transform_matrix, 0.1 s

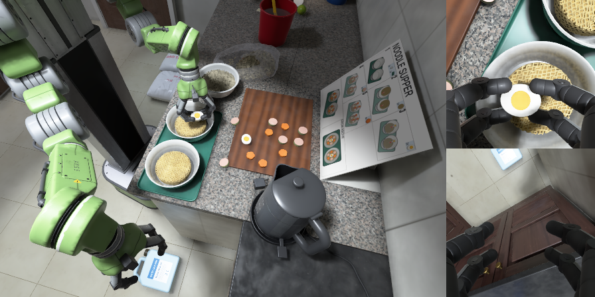R 534 -424 915, 16 -5 -99, 28 96 0, 59, tips 18 -38 147, 18 37 147, -18 37 147, -18 -37 147. L 419 14 878, 20 -21 -96, -77 -64 -2, 17, tips 18 16 130, 18 -17 131, -18 -17 131, -18 16 130. Base. Camera 714 -385 1488, -23 46 -86, 89 45 1
right matrix: -0.947 0.276 0.164 0.534 0.272 0.961 -0.047 -0.424 -0.170 0.000 -0.985 0.915; gripper: 0.059; thumb: 0.018 -0.038 0.147; index: 0.018 0.037 0.147; middle: -0.018 0.037 0.147; ring: -0.018 -0.037 0.147
left matrix: 0.605 -0.772 0.196 0.419 -0.743 -0.636 -0.210 0.014 0.287 -0.019 -0.958 0.878; gripper: 0.017; thumb: 0.018 0.016 0.130; index: 0.018 -0.017 0.131; middle: -0.018 -0.017 0.131; ring: -0.018 0.016 0.130
base: 0.000 0.000 0.000

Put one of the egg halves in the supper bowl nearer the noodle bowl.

right matrix: -0.947 0.276 0.165 0.534 0.272 0.961 -0.047 -0.424 -0.172 0.000 -0.985 0.914; gripper: 0.060; index: 0.018 0.038 0.147; middle: -0.018 0.038 0.147; ring: -0.018 -0.038 0.147
left matrix: 0.473 -0.866 0.164 0.407 -0.829 -0.500 -0.249 0.011 0.298 -0.019 -0.954 0.871; gripper: 0.013; index: 0.018 -0.014 0.130; middle: -0.018 -0.016 0.131; ring: -0.018 0.016 0.131
